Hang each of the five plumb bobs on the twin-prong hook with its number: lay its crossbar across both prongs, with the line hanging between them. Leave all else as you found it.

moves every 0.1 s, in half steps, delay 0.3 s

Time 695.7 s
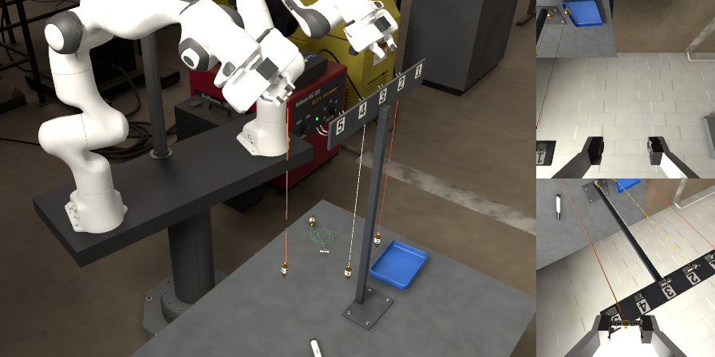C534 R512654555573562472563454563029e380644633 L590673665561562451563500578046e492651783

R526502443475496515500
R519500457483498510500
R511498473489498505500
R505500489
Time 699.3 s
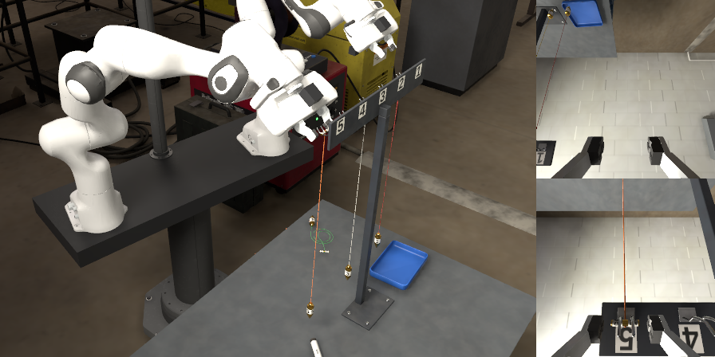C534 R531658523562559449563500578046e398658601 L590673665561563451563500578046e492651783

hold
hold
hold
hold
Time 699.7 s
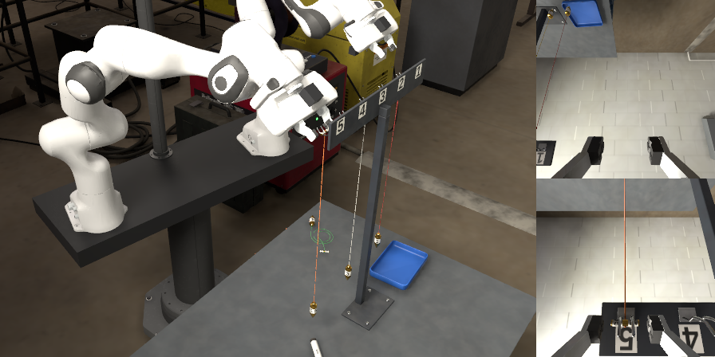C534 R530658523562559449563500578046e398658601 L590673665561563451563500578046e492651783

hold
hold
hold
hold
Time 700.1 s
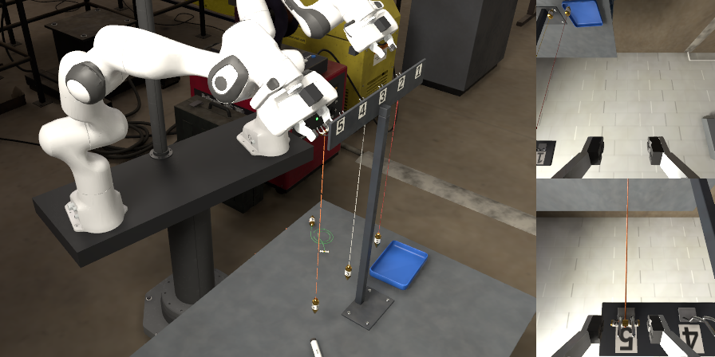C534 R530658523562559449563500578046e398658601 L590673665561563451563500578046e492651783

hold
hold
hold
hold
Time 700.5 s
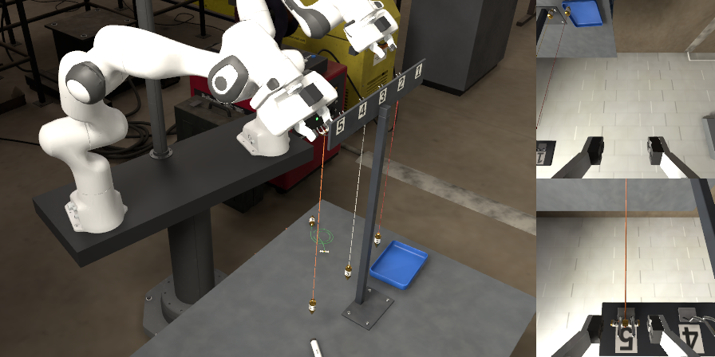C534 R530658523562559449563500578046e398658601 L590673665561563451563500578046e492651783

hold
hold
hold
hold
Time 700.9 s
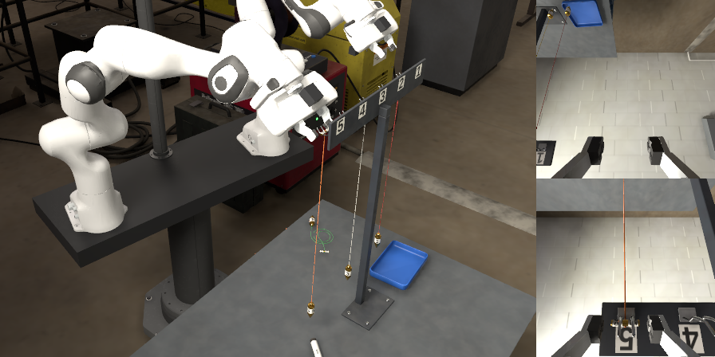C534 R530658523562559449563500578046e398658601 L590673665561563451563500578046e492651783

hold
hold
hold
hold
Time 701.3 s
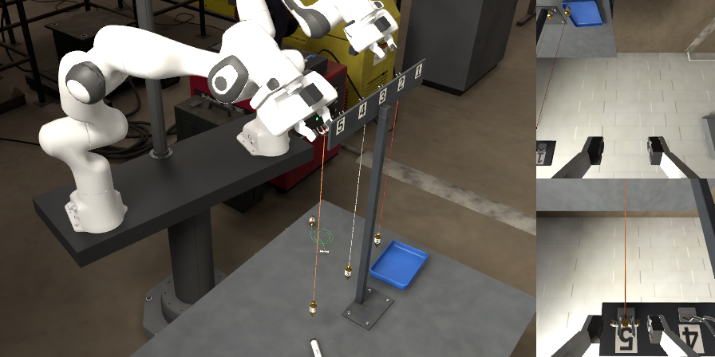C534 R530658523562559449563500578046e398658601 L590673665561563451563500578046e492651783

hold
hold
hold
hold
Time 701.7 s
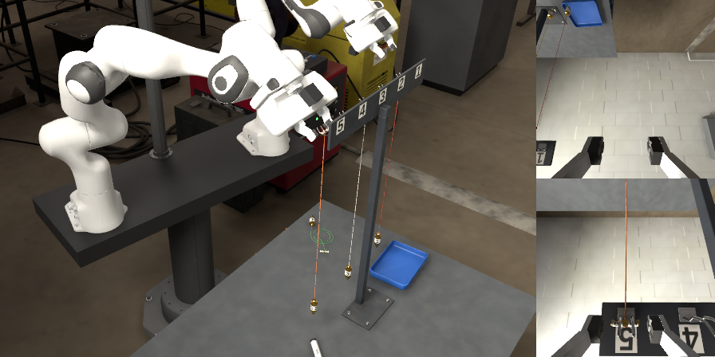C534 R530658523562559449563500578046e398658601 L590673665561563451563500578046e492651783

hold
hold
hold
hold
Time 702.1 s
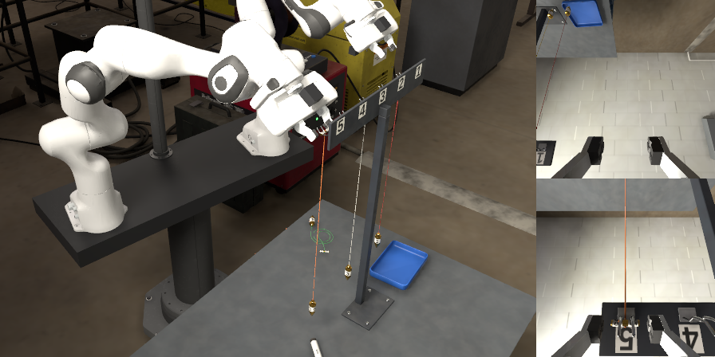C534 R530658523562559449563500578046e398658601 L590673665561563451563500578046e492651783

hold
R494500506
R488502511
R477504520498500499500
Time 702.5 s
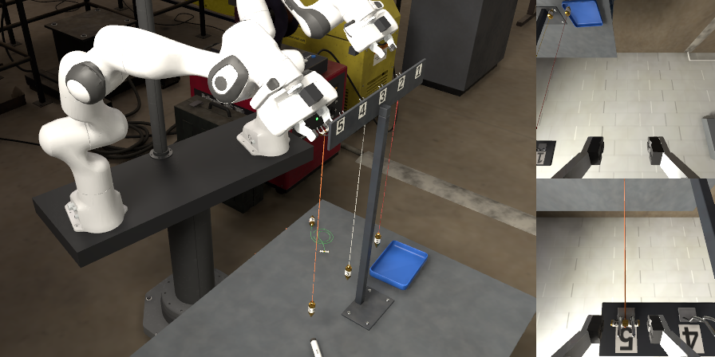C534 R530658523562559449563500578046e398658601 L590673665561563451563500578046e492651783

R471514529496498502500
R471530539492494509500
R479548546484492516500
R491570549477490523500
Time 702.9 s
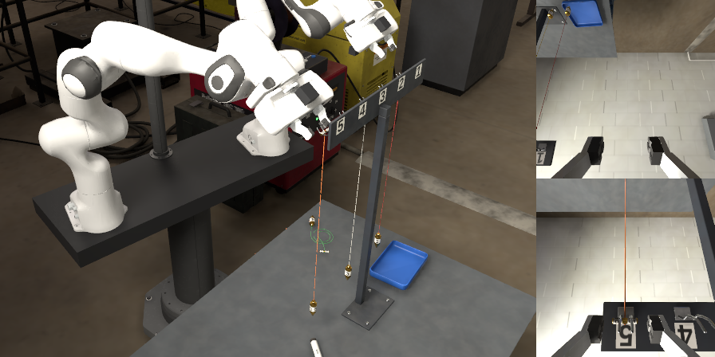C534 R528659525563559449563500578046e395655604 L591673665560563451563500578046e492651783

R501586552471486531500
R511600551467482538500
R516604552468482541500
R518606551468480544500
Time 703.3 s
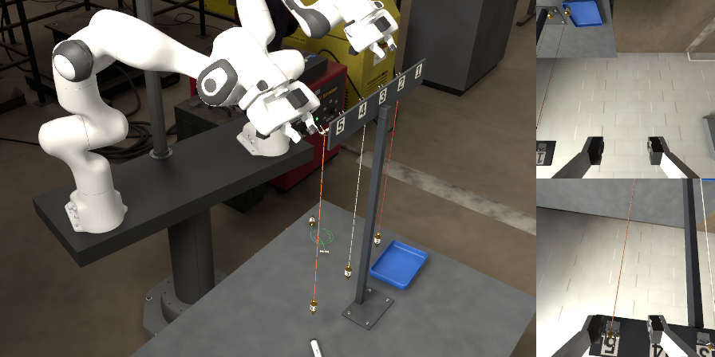C534 R523669535559559445557517580046e390649613 L590673665560563451563500578046e492651783

R518606551470480545500e521512487
R517604553473480544500
R517602553474478545500
R519602554475478548500
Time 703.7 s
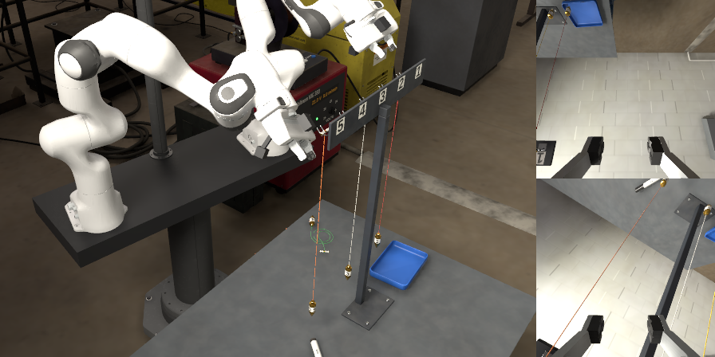C534 R526692547549560437535553578046e392650614 L590673665561563451563500578046e492651783

R517606553477480548500
R517604553479480549500
R519602554481480550500
R519604554484478549500
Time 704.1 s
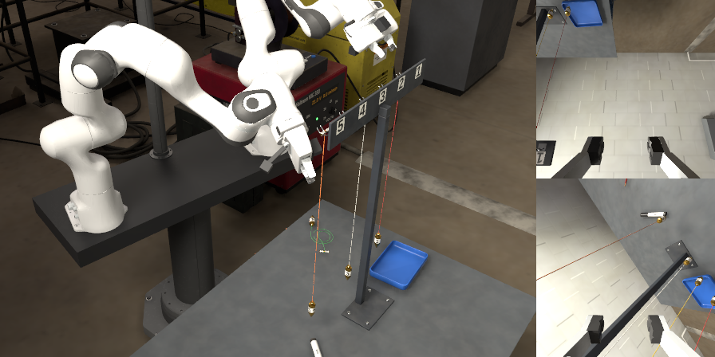C534 R530715558538562431499575566046e399654611 L590673665561563451563500578046e492651783

R519604554485478550500
R519604554487478551500
R522604556490478551500
R521604555491478549500e565570500
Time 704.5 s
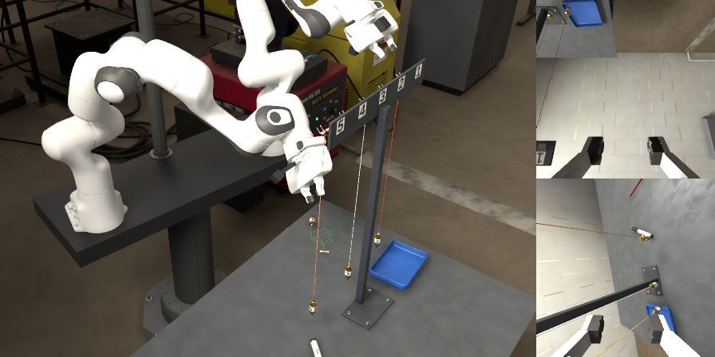C534 R534739570526563427459576551046e411662609 L591673665561563451563500578046e492651783

R521604555492478550500
R522604553494478552500
R521604555497478551500
R520604552500478546500
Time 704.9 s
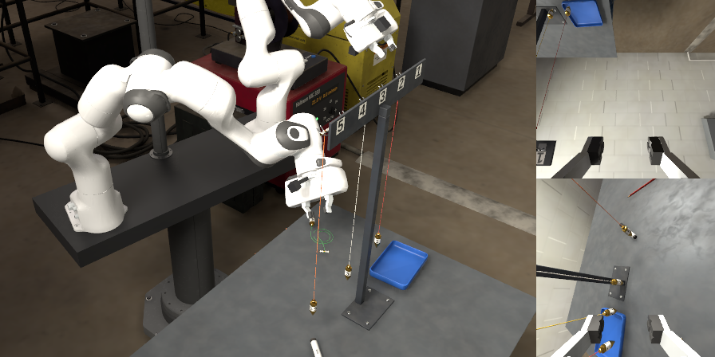C534 R539762582513564424424555534046e426676609 L590673665561563451563500578046e492651783

R521600551501480542500
R519586544502484533500
R514570536502488523500
R510544521500494510500
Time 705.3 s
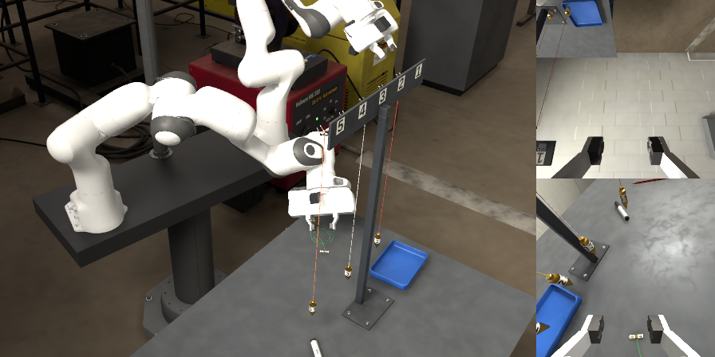C534 R543786594500565424404520517046e439695614 L590673665561563451563500578046e492651783

R506528516501498503500
R504510505
hold
hold
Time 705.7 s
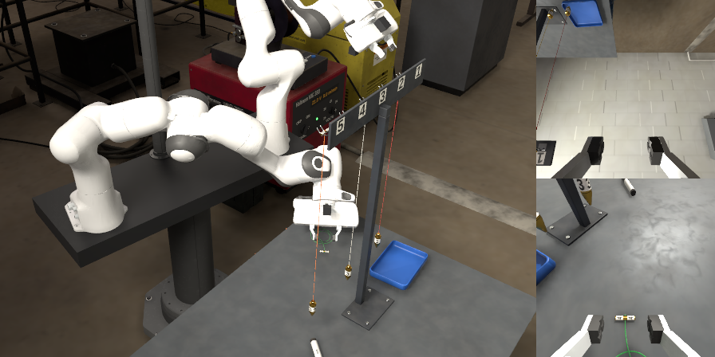C534 R546801602494565425400501509046e445711622 L590673665561563451563500578046e492651783

hold
R499506497
R499512494
R500522490502500501500
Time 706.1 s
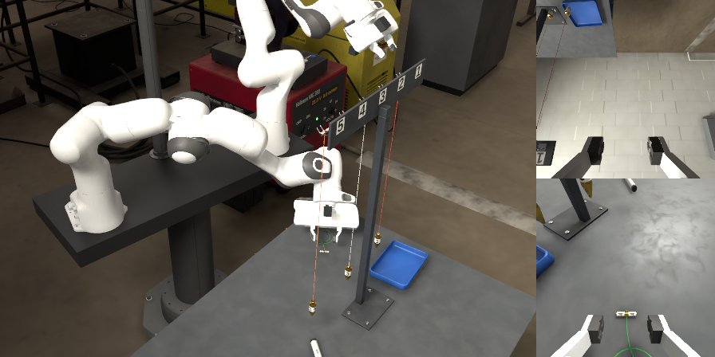C534 R547803603494565424400500508046e446713622 L590673665561563451563500578046e492651783

R498528489
R497528491
R500522493
R501516498
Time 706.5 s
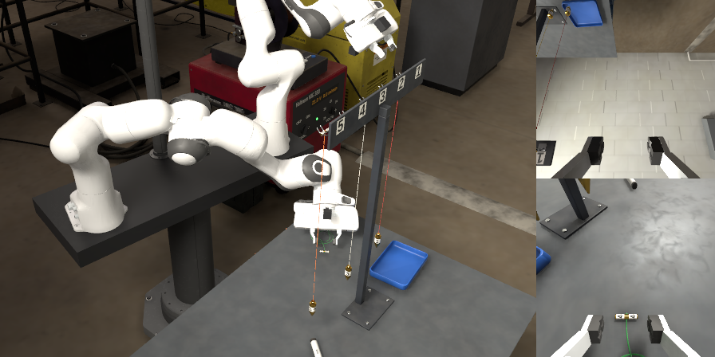C534 R547806602494566425400500508046e446714622 L590673665561563451563500578046e492651783

R500510500
hold
R500502500500500500460
R500502500500500500460
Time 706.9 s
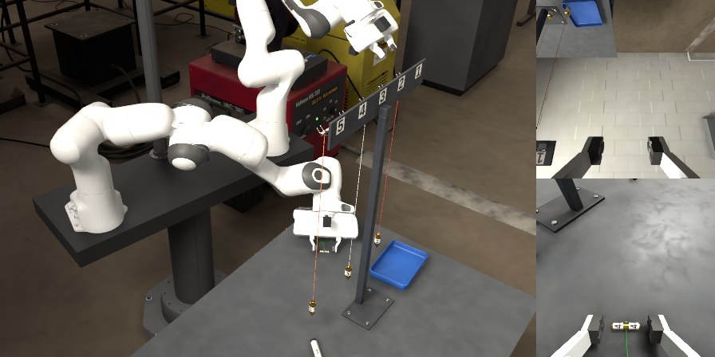C534 R546811600494566425400500509046e446718622 L591673665561563451563500578046e492651783

R500502500500500500460
hold
hold
R498502499500500500471
hold
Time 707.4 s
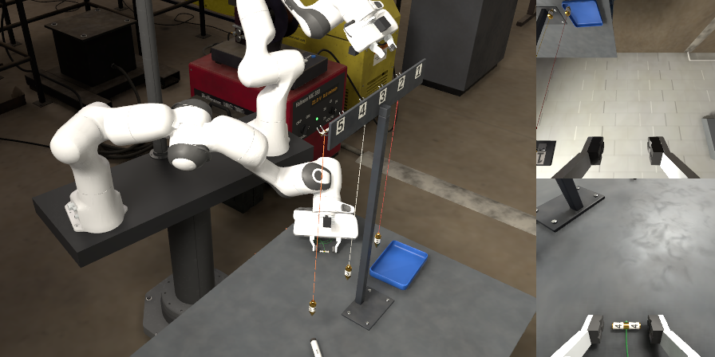C534 R546811600494566425400500508036e446718622 L590673665561563451563500578046e492651783

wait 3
R500494500e498498492
R499482502
R496460507
R489440519501500498500
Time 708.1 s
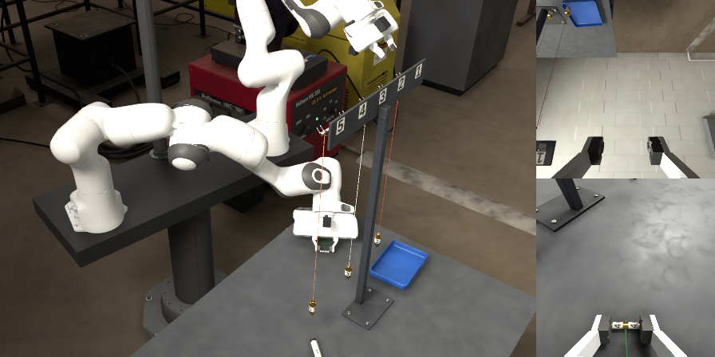C534 R546811600494566425400500508029e446718622 L590673665561563451563500578046e492651783

R480418533502498497500
R472404541503494495500
R469394549504492493500
R466392554506490492500e453396490
